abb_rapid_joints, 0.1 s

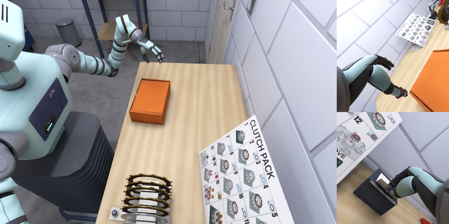R joints 45 55 -10 63 56 -43 21, 693 -513 102, 45 -7 -89, 88 -15 45, 0, tips 13 34 104, 17 44 105, 4 44 106. L joints 21 40 39 131 113 -120 35, 416 352 213, 34 -17 -93, -83 42 -38, 69, tips 13 1 104, 17 -79 105, 4 -80 105. Torso joints 230. Base. Camera 549 -392 745, -6 63 -77, 100 8 -1
T_ROB_R: MoveAbsJ [44.9,55.0,-10.4,62.7,56.0,-43.2,21.3], vmax, fine, tool0;
T_ROB_R: g_MoveTo 0.0;
T_ROB_R: Set_thumb [12.5,34.3,104.0];
T_ROB_R: Set_index [17.3,43.5,105.0];
T_ROB_R: Set_middle [4.0,43.6,105.8];
T_ROB_L: MoveAbsJ [20.6,40.5,39.5,130.8,112.9,-119.6,35.4], vmax, fine, tool0;
T_ROB_L: g_MoveTo 68.7;
T_ROB_L: Set_thumb [12.6,1.4,104.1];
T_ROB_L: Set_index [17.4,-79.5,105.0];
T_ROB_L: Set_middle [3.7,-80.4,104.9];
Set_torso [230.4];
Set_base [0.0,0.0,0.0];

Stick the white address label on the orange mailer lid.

T_ROB_R: MoveAbsJ [46.8,55.7,-10.4,62.2,57.4,-45.1,21.2], vmax, fine, tool0;
T_ROB_R: Set_thumb [13.4,43.9,100.0];
T_ROB_R: Set_index [16.9,38.0,102.9];
T_ROB_R: Set_middle [4.1,38.3,103.5];
T_ROB_L: MoveAbsJ [20.6,40.5,39.5,130.8,113.0,-119.6,35.4], vmax, fine, tool0;
T_ROB_L: g_MoveTo 68.8;
T_ROB_L: Set_thumb [12.5,1.4,104.1];
T_ROB_L: Set_middle [3.7,-80.7,105.0];
Set_base [0.0,0.1,0.0];
